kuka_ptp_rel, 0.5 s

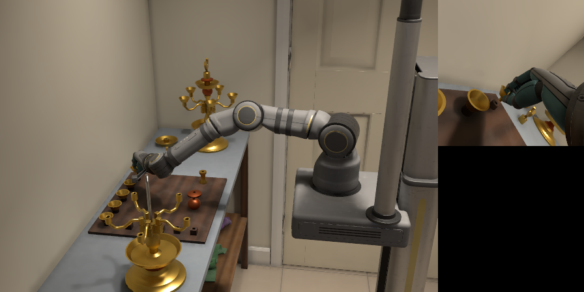R joints 11 77 26 54 -120 59 121, 719 -126 72, 37 -44 -82, 52 -63 57, 0, tips 13 33 104, 19 46 105, 5 44 105. Torso joints 490. Base. Camera 146 1336 857, 17 -89 -42, -98 -18 -2

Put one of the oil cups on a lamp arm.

PTP_REL {A1 -3.10, A2 -14.00, A3 5.38, A4 19.68, A5 3.87, A6 7.29, A7 2.88}
